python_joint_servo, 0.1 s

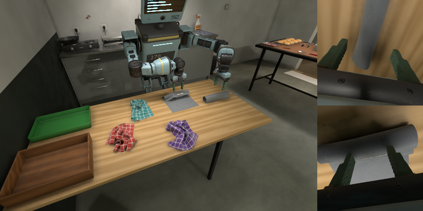R joints 101 12 -86 99 -104 93 -93, 432 13 75, 1 0 -100, 2 100 0, 60. L joints 105 41 -80 80 -98 92 -51, 585 278 113, -1 -1 -100, -100 0 1, 80. Torso joints 422. Base. Camera 1370 -480 681, -76 26 -59, 35 94 -4
right.servo_j([1.761, 0.210, -1.508, 1.731, -1.817, 1.618, -1.617])
right.gripper.move(0.060)
left.servo_j([1.834, 0.712, -1.392, 1.398, -1.702, 1.613, -0.898])
left.gripper.move(0.080)
torso.move(0.422)
base.move(0.000, 0.000, 0.000)

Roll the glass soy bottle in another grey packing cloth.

right.servo_j([1.757, 0.210, -1.511, 1.739, -1.820, 1.617, -1.609])
